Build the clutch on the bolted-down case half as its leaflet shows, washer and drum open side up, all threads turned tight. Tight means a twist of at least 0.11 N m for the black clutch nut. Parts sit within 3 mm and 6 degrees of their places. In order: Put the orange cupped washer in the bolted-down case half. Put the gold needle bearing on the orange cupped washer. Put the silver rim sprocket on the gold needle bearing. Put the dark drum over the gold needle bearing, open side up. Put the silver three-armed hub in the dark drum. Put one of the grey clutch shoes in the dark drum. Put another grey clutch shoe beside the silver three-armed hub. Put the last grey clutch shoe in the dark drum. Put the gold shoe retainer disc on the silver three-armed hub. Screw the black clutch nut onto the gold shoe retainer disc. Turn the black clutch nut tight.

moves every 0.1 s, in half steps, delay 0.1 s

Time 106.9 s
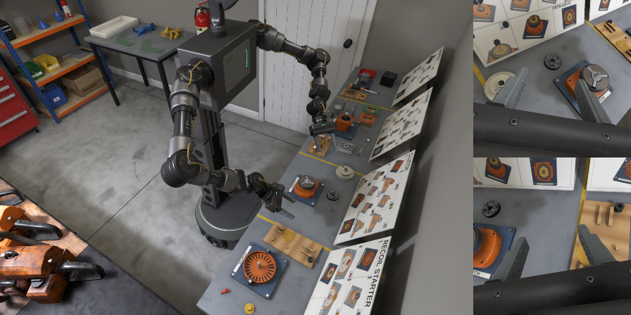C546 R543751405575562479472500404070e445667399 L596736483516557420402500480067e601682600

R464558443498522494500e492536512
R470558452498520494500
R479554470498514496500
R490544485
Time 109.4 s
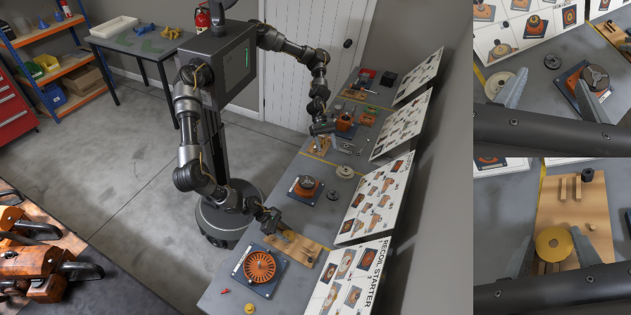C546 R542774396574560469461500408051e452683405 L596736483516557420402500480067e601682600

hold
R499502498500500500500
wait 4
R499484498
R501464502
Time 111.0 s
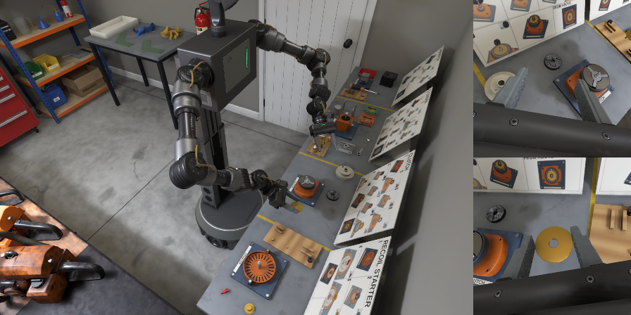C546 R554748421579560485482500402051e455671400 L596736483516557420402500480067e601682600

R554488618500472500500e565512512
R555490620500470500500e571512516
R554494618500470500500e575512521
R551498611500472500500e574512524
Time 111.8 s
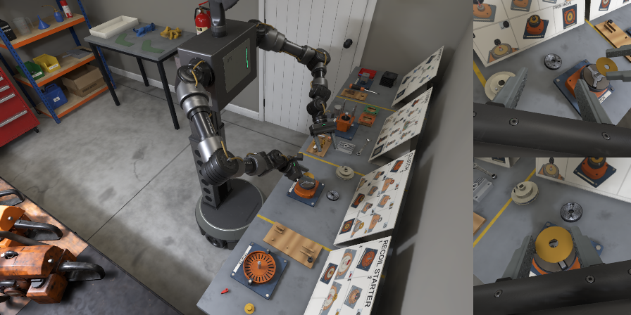C546 R572750457579560510512500401051e478677408 L596736483516557420402500480067e601682600

R498522501
hold
R500502500500498500500
hold
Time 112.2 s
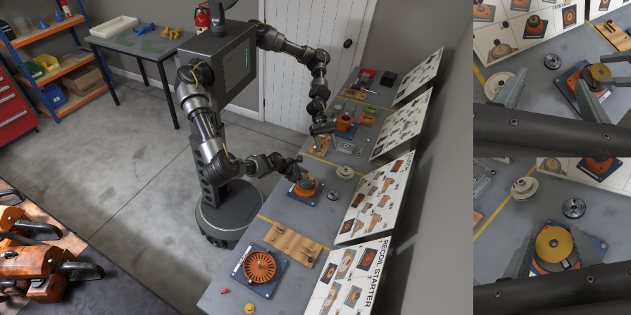C546 R571753457579560510513500401051e478679409 L596736483516557420402500480067e601682600

hold
hold
R500502500
R500504500502502499500
R500512500
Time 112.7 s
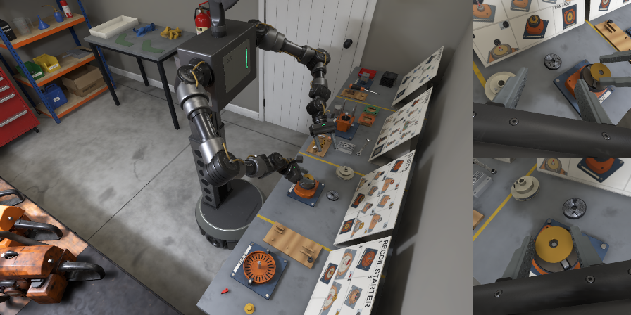C546 R571753457579560510513500401051e478679409 L596736483516557420402500480067e601682600

R500516500
R500518500
R500516500
hold
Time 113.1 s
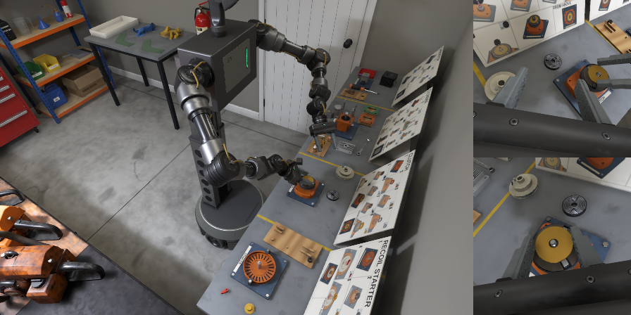C546 R572756457580560510512501401051e478681410 L596736483516557420402500480067e601682600

hold
hold
R498500501500500500515
hold
R500500500
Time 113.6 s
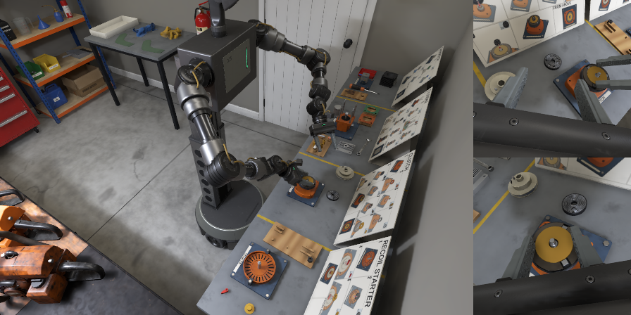C546 R571757457580560510512501401058e478682410 L596736483516557420402500480067e601682600

hold
hold
hold
R500490500
R500476500
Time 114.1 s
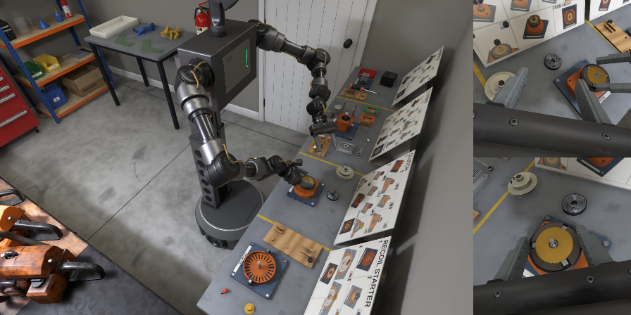C546 R572756457580560510512501401066e478682410 L596736483516557420402500480067e601682600

R500450500497498499500
R501430502
R501420502e502446478
R500422500
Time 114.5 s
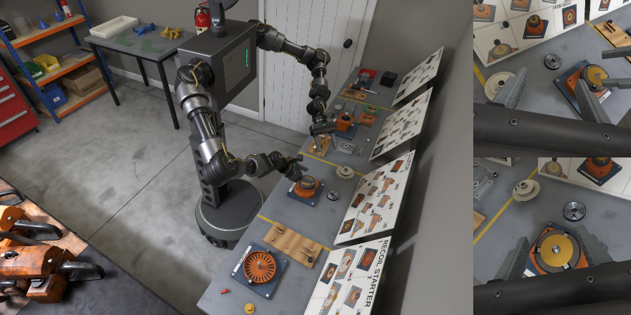C546 R572745457580559510513499401066e477674406 L596736483516557420402500480067e601682600

R500440500
R500458500
R500480500
R500492500
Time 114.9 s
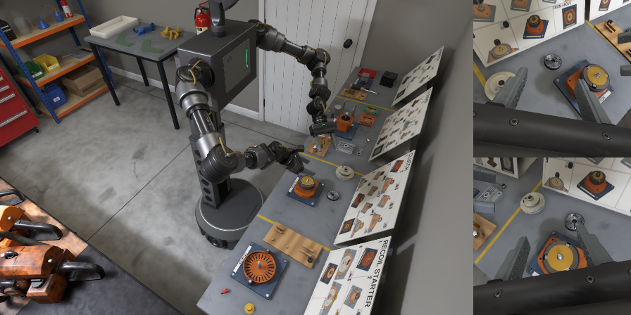C546 R571736457580560510513499401066e477668404 L596736483516557420402500480067e601682600

hold
hold
B503500505
B511500518
R503500501 L503500501 B522501537
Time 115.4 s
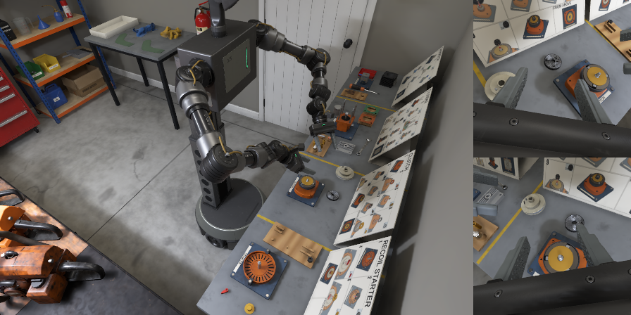C546 R573735458580559511514499401066e481668403 L597736484517557420402500479067e602682602

B531501552
R514506504 L514506504 B536502559
B537502559
B532502551
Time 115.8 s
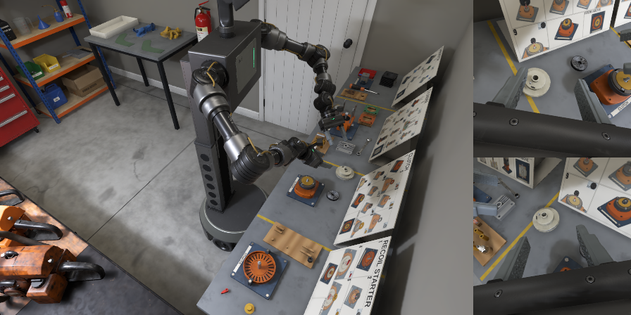C546 R603736471576560525531500405066e520668401 L622737502531557424407500462067e604682618

B523501536
R489494498 L489494498 B511500518
hold
R489496495 L491496495
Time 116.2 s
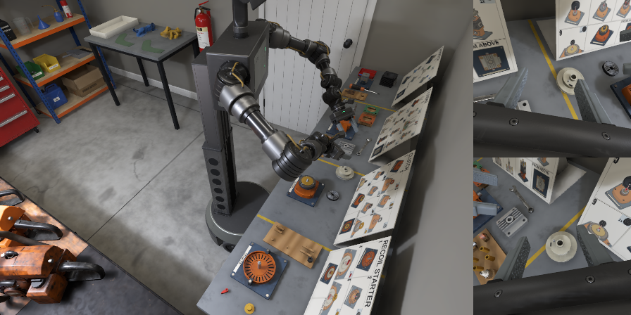C546 R613736478574560530538499407066e535668402 L630736509536557426410500456067e605682624

hold
hold
hold
hold
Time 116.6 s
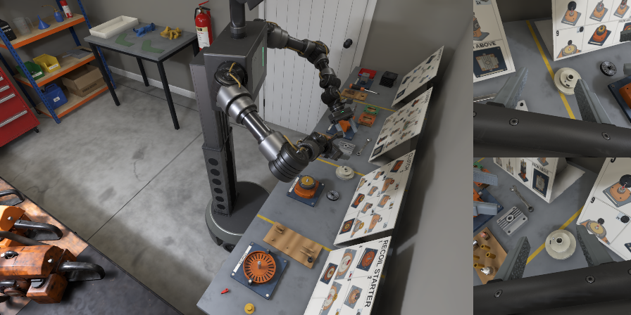C546 R612735477575559530537499407066e534668402 L630736509536557426410500456067e605682623

hold
hold
hold
L500500500
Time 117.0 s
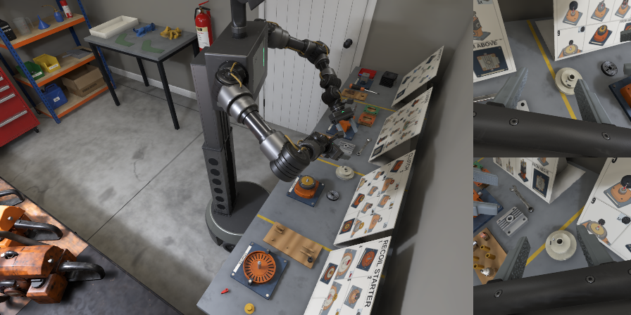C546 R612735477575559530538499407066e534668402 L629736509536557426410500456067e605682624

R502500500500500500466
R494504489498498502500
R484508472497494506500
R470514443494490513500
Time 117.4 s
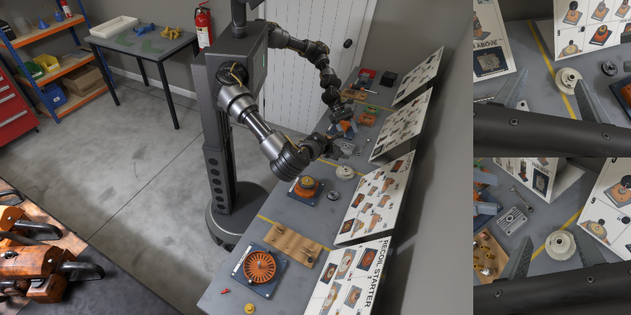C546 R612736476574560530538499408042e533667401 L630736509536557426410500456067e605682624

R457520419492486519500
R448526400489482524500
R446528394489480524500e451446462
R445528390487478524500e456452470
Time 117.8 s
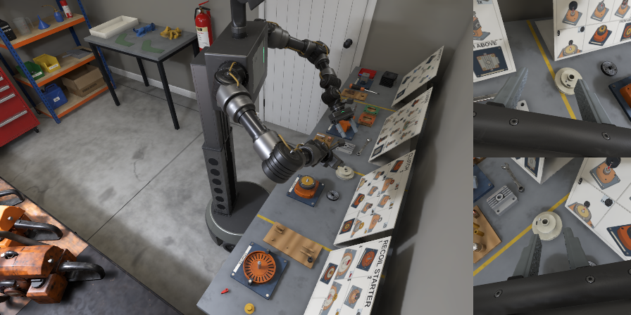C546 R602741458561572534549499413032e524658393 L630736509536557426410500456067e605682623

R443528391485478524500e460456475
R443526391485480524500
R443526393483480522500
R443526391483480522500
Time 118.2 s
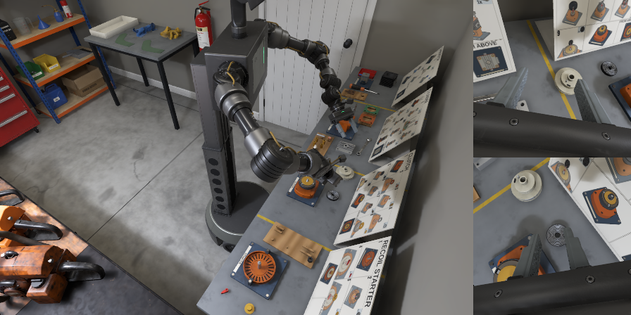C546 R591746436544584533561500421032e516651389 L630736509536557426410500456067e605682624

R443526391483480522500
R445524388481480521500
R445526388481480521500
R447524390480480519500
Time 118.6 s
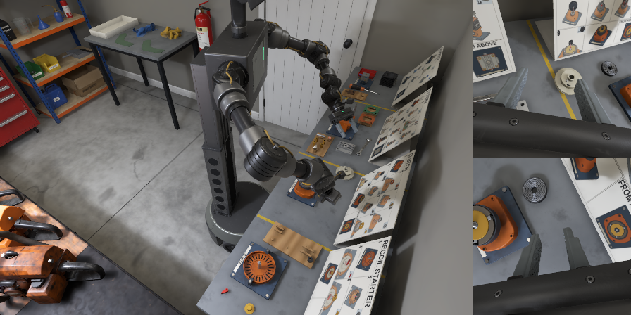C546 R582750417529591528570500429032e513648387 L630736509536557426410500456067e605682623

R445526386478480519500
R447524386478480517500e498506500
R447524386476480517500e502510502
R445524388478480517500e506510503
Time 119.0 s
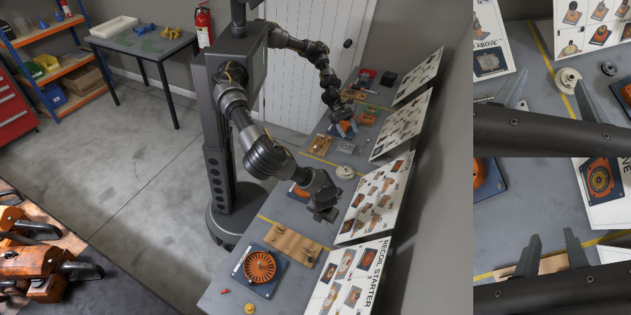C546 R571755395515597518579500439032e513648387 L630736509536557426410500456067e605682623

R445524388476478517500
R449526392478480515500
R455528403478482513500e511522507
R471532433485488508500e509530507
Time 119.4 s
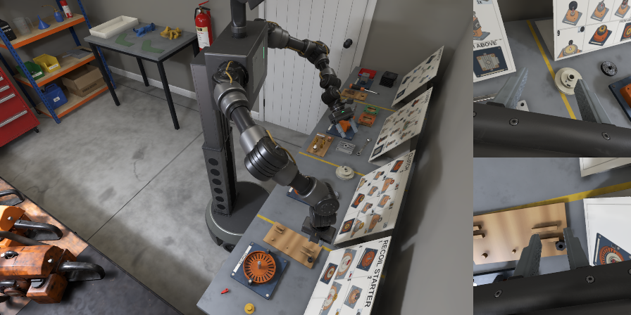C546 R560761372502600503588500452032e515650389 L630736509536557426410500456067e605682623

R486534470
R497526494
hold
R502502502
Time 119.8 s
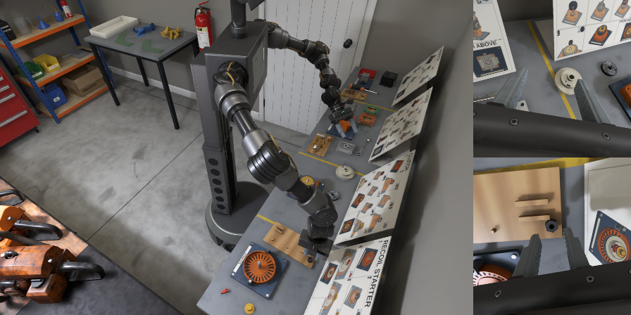C546 R558766368500600501589500454032e516655390 L630736509536557426410500456067e605682623

hold
hold
R498514498 L500500500
R498528498498498500500
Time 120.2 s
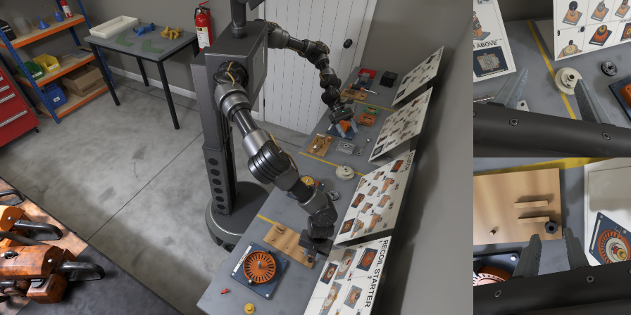C546 R558766368500600500589500454032e517655390 L630736509536557426410500456067e605682624

R498540498
R498542500
R500534500
R500522500
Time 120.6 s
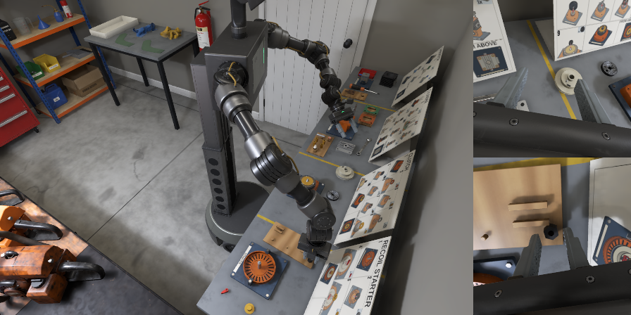C546 R558774368500600500589500454032e519661392 L630736509536557426410500456067e605682624

hold
hold
hold
R500500500500500500468
hold
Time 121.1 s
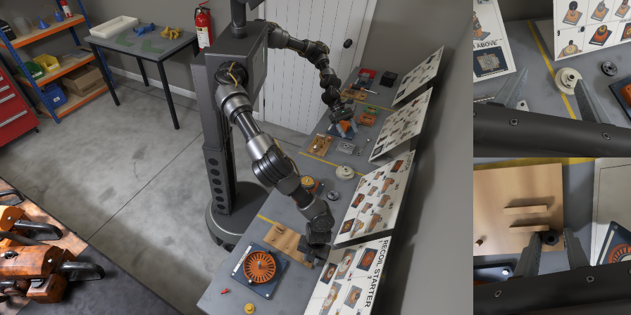C546 R558775368500600500589500455032e520662392 L630736509536557426410500456067e605682624

hold
hold
hold
hold
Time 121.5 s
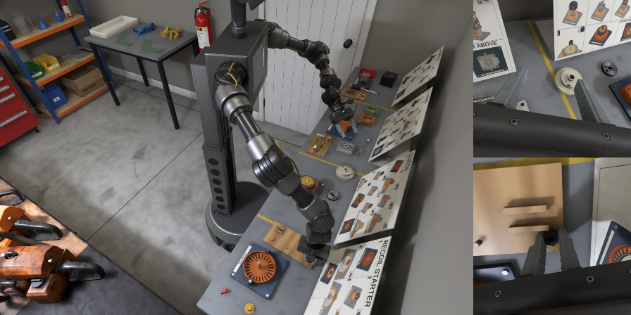C546 R558775367500600500589500455018e520662392 L630736509536557426410500456067e605682624

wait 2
R500480500
R500460502
R499430506
R500414518500496500500
R507424554500488500500
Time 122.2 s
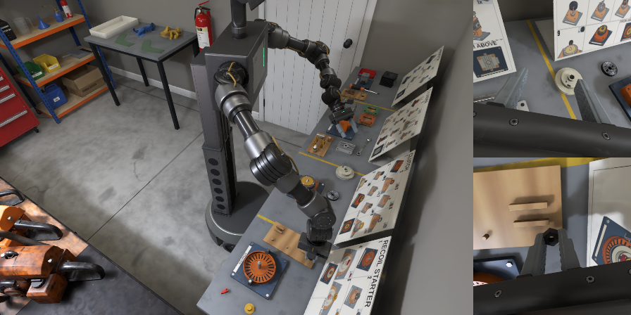C546 R558766368500600499589500455018e515653389 L630736509536557426410500456067e605682624

R512450593500480500500
R515472617500474502500
R518480623500472502500
R520484622502472500500
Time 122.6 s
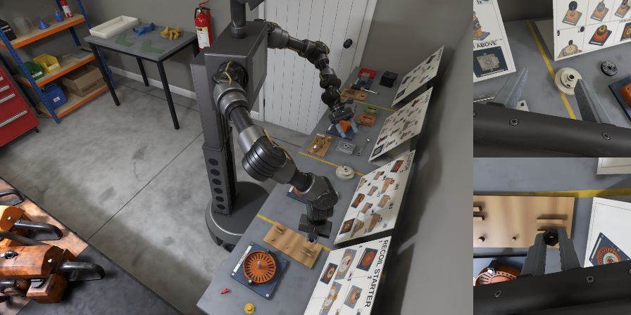C546 R560757386500600499595500467018e514647388 L630736509536557426410500456067e605683624

R518484623502472500500
R517484625502472500500e545488516
R516482623500472502500
R518482623500472502500
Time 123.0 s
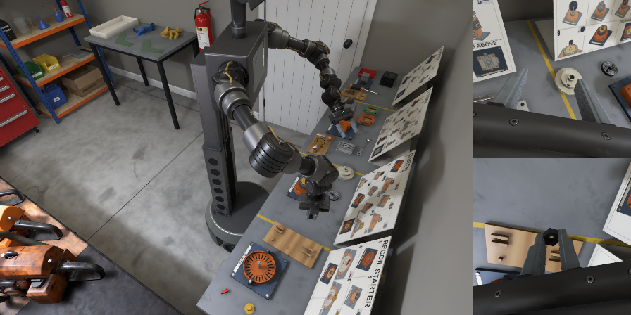C546 R564754410500600499599500486018e522645391 L630736509536557426410500456067e605682623

R518484623500474500500
R516484623500474500500
R516484623500472500500
R518484621500472500500e584498557
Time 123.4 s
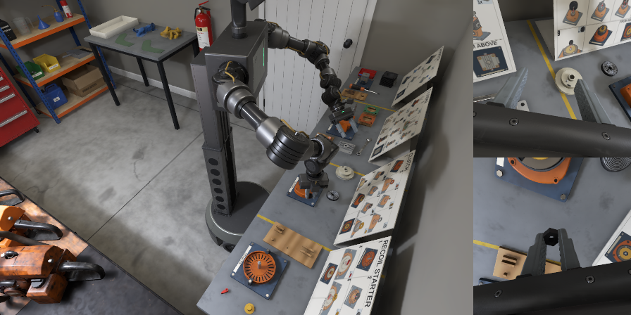C546 R567750434500600499600500504018e536645398 L630736509536557426410500456067e605682624

R517488617500474500500e585494563
R512502593500480502500
R508518563502486502500
R504530532502492500500
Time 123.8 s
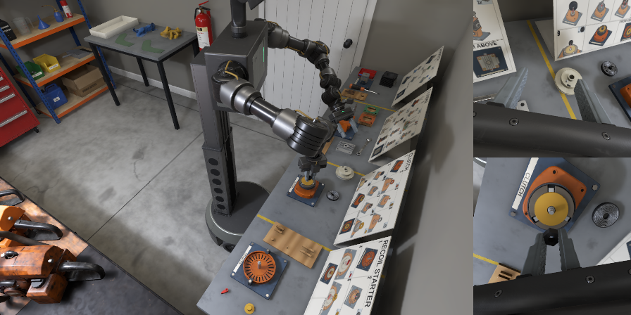C546 R570749454500600498598501520018e550646410 L630736509536557426410500456067e605682623

R501532510
R498522498
hold
hold
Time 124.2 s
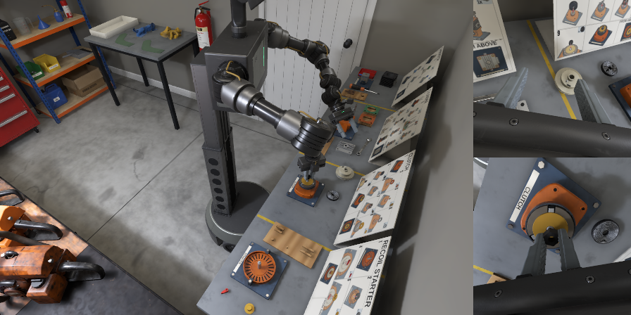C546 R570754456500600499597500523018e551650411 L630736509536557426410500456067e605682623

hold
hold
R500502498500502500500
R497504496
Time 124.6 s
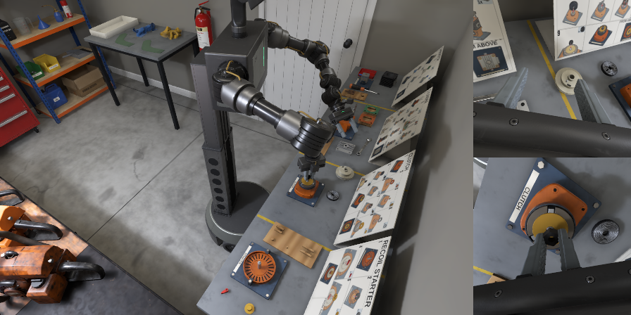C546 R570754457500600499597500522018e551650411 L630736509536557426410500456067e605682623

R498508498
R498512500
R500514500
R500514500
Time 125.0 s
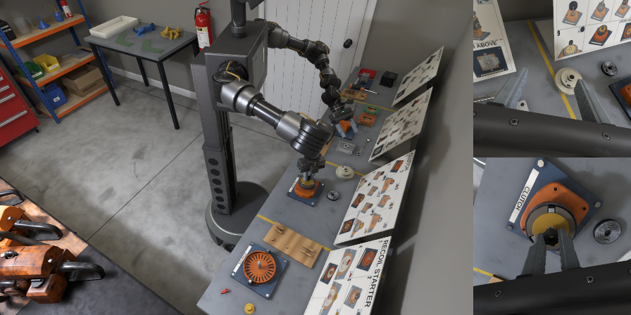C546 R570756456500600499598500522018e551652411 L630736509536557426410500456067e605682623

R500510500
hold
hold
hold
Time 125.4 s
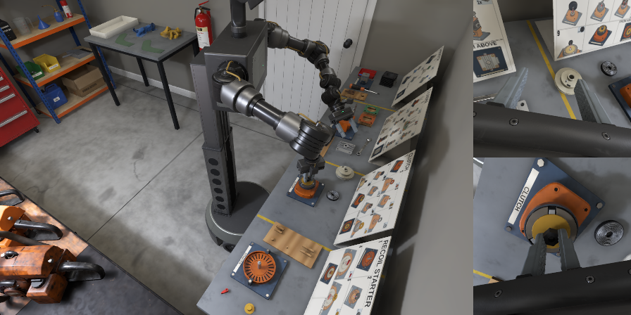C546 R570757456500600499598500522018e551652411 L629736509536557426410500456067e605682623

R500504500500546500500
R498504500500594500500
R498504500500622500500
R498504502500624500500e493514495
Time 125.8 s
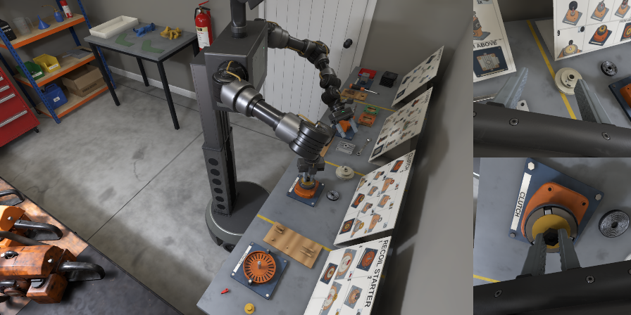C546 R570757456500600499597500474018e549654410 L630736509536557426410500456067e605682623

R498504502500626500500
R498504502500626500500
R500504502500626500500
R500504502500626500500
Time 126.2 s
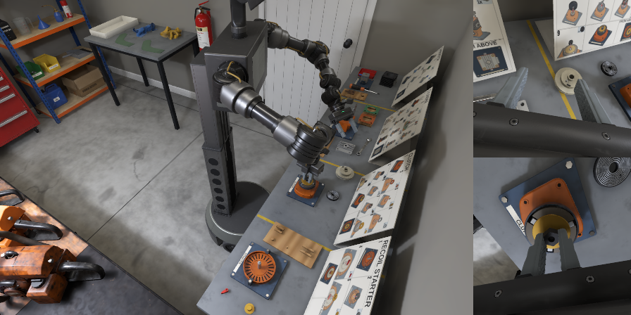C546 R569757457499600500545500411018e547657409 L630736509536557426410500456067e605682624

R502504502500624500500
R502504502500626500500e496512501
R502504502500626500500
R504504501500626500500
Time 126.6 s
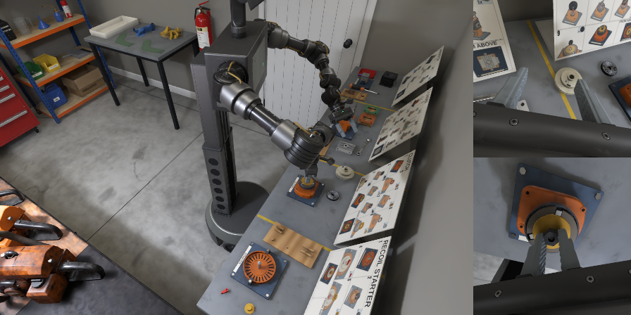C546 R569757457499600500465500406018e546660409 L630736509536557426410500456067e605682624

R504504501500626500500
R504504499500626500500
R504504499500624500500
R504504499500626500500e496514503
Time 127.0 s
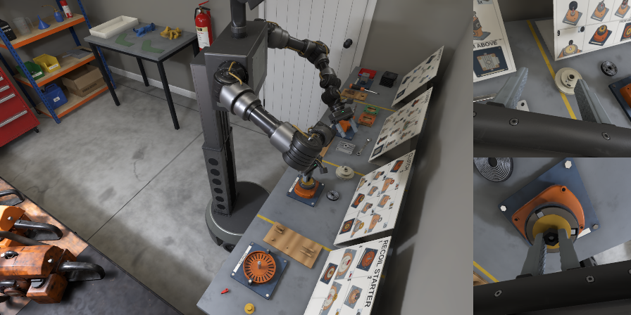C546 R569757458500600501407500463018e544664408 L630736509536557426410500456067e605682624

R504504497500626500500
R504504497500626500500e504496503
R504504497500626500500
R503504496500626500500e500502502
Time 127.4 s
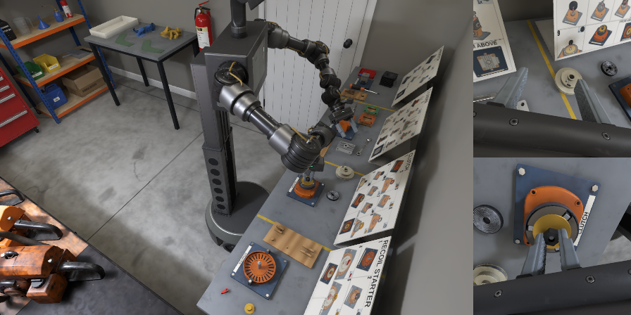C546 R570758458500600501410500544018e544664408 L630736509536557426410500456067e605682624

R501504496500626500500e498506500
R501504496500626500500e504494501
R501504496500624500500
R499504496500616500500
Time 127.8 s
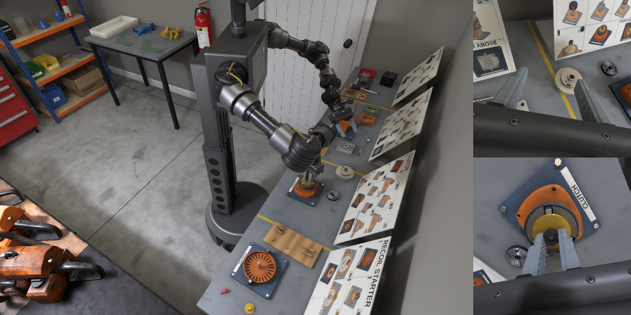C546 R571758457501600500462500593018e545664408 L630736509536557426410500456067e605683623

R499504496500580500500
hold
hold
R500504500500502500500
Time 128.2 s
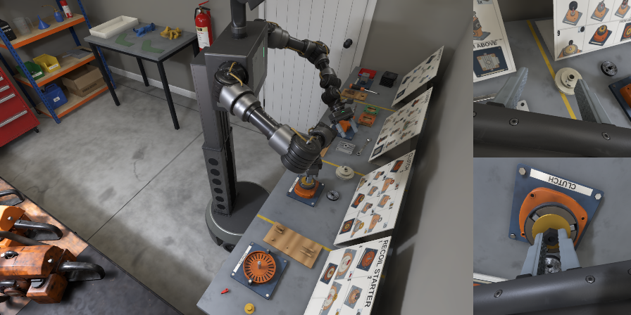C546 R571758457501600500506500600018e544665408 L630736509536557426410500456067e605682624

hold
hold
R500504500500500500510
hold
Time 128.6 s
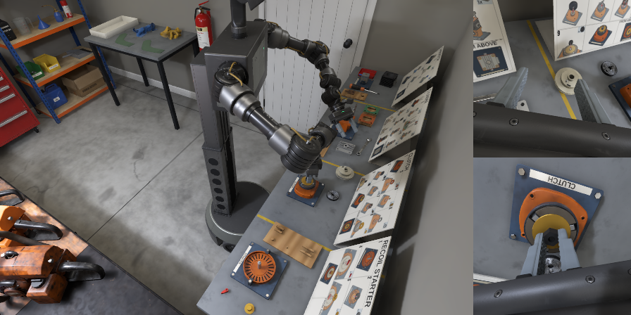C546 R571758457501600500507500600018e544665408 L630736509536557426410500456067e605682624

hold
hold
R498500500
R494500501
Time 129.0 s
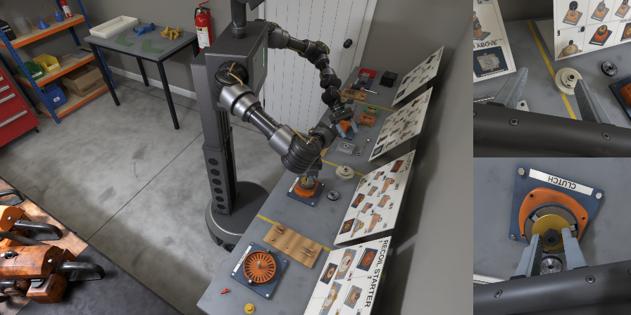C546 R571758457501600500507500600028e544666408 L630736509536557426410500456067e605682624

R494500501500476500500e504488499
R496498501500434500500
R500498500500398500500
R500500500500382500500
